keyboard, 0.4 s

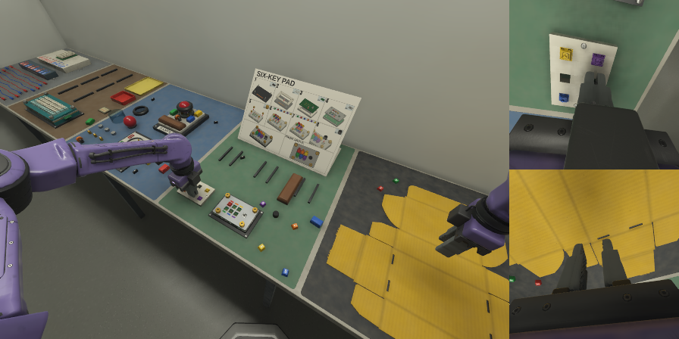R 446 485 195, 0 100 0, -66 0 -75, 24. L -217 607 432, 0 100 0, -52 0 -85, 3. Base. Camera 638, 0 75 66, 100 0 0

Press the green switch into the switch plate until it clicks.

L> d43 r31 s22 x3
